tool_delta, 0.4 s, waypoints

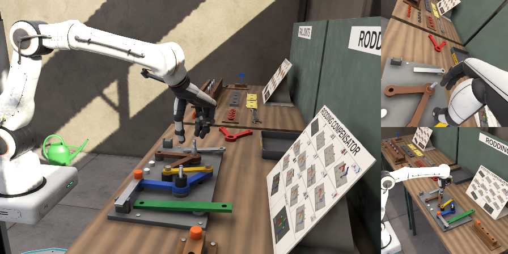R 9 350 993, -1 100 0, 70 1 72, 62, tips 21 25 176, 34 108 178, 9 108 178, -14 58 93, -30 56 84. Base. Camera 1341, 1 31 95, 100 -2 0

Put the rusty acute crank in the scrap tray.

R528538515499499550501t500499500i500500500m500500500r500500500l500501500 B500500500
